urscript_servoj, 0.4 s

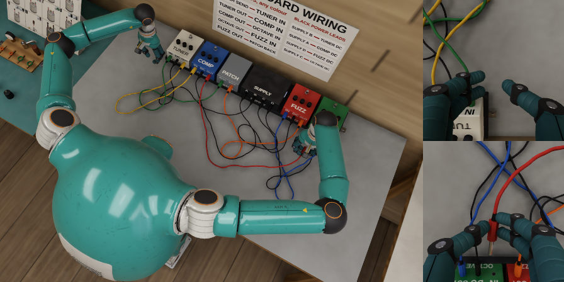R joints 68 84 -59 94 92 -83 -67, 469 -419 910, 0 0 -100, -6 100 0, 7, tips 0 -13 145, 12 11 146, -12 11 147. L joints 76 61 -55 86 -98 94 129, 534 280 919, 1 1 -100, 2 100 1, 22, tips 0 20 146, 12 -19 147, -12 -19 146. Torso joints 466. Base. Camera -140 -320 2087, 37 16 -91, 49 -87 4
servoj([1.1833, 1.4610, -1.0232, 1.6429, 1.6053, -1.4482, -1.1659]) # right
rq_move(241) # right
set_thumb([0.000, -0.013, 0.145]) # right
set_index([0.012, 0.011, 0.146]) # right
set_middle([-0.012, 0.011, 0.147]) # right
servoj([1.3278, 1.0616, -0.9586, 1.5094, -1.7054, 1.6417, 2.2501]) # left
rq_move(211) # left
set_thumb([0.000, 0.020, 0.146]) # left
set_index([0.012, -0.019, 0.147]) # left
set_middle([-0.012, -0.019, 0.146]) # left
set_torso([0.466])
set_base([0.000, 0.000, 0.0000])

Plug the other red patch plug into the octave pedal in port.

servoj([1.2504, 1.2560, -1.0420, 1.3350, 1.5324, -1.4787, -1.2814]) # right
rq_move(255) # right
set_thumb([0.000, 0.005, 0.136]) # right
set_index([0.012, -0.003, 0.140]) # right
set_middle([-0.012, -0.004, 0.140]) # right
servoj([1.3270, 1.0628, -0.9578, 1.5116, -1.7046, 1.6414, 2.2510]) # left
rq_move(212) # left
set_thumb([0.000, 0.019, 0.145]) # left
set_middle([-0.012, -0.018, 0.146]) # left
set_base([0.000, 0.000, -0.0001])
